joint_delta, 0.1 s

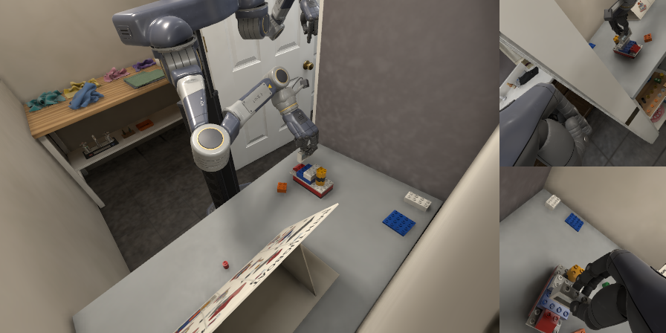R joints 35 66 -94 117 29 -102 95, 437 -113 143, 1 0 -100, 94 -35 1, 10, tips 16 34 124, 24 59 126, 6 59 125, -10 43 56, -22 42 50. L joints 99 77 -42 123 116 -100 -10, 282 301 349, 1 0 -100, -77 64 0, 0, tips 21 -44 80, 17 -48 125, 6 -43 75, -10 -41 66, -23 -38 59. Torso joints 655. Base. Camera 649 -700 651, -45 58 -67, 85 51 -13

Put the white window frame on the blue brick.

R500480468488465509518490t504526489i497485494m499488494r500500500l501500500 Lt501499500i500500500m500500500r500500500l500500500 B500500500
